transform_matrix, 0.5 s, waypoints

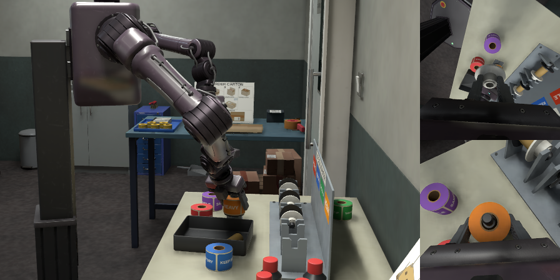R 427 -12 58, 42 41 -80, 70 -71 0, 67. L 385 145 252, 0 -35 -94, 100 0 0, 26. Base. Camera -69 -1638 614, 24 95 -20, 97 -25 0
right matrix: 0.574 0.700 0.425 0.427 0.564 -0.714 0.414 -0.012 0.593 0.002 -0.805 0.058; gripper: 0.067
left matrix: 0.002 1.000 0.000 0.385 0.938 -0.002 -0.348 0.145 -0.348 0.001 -0.938 0.252; gripper: 0.026
base: 0.000 0.000 0.000

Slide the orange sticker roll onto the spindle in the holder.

right matrix: 0.574 0.700 0.425 0.427 0.563 -0.714 0.415 -0.012 0.594 0.001 -0.804 0.057; gripper: 0.082
left matrix: -0.001 1.000 0.002 0.386 0.940 0.002 -0.340 0.145 -0.340 0.001 -0.940 0.252; gripper: 0.001
base: -0.001 0.000 0.001
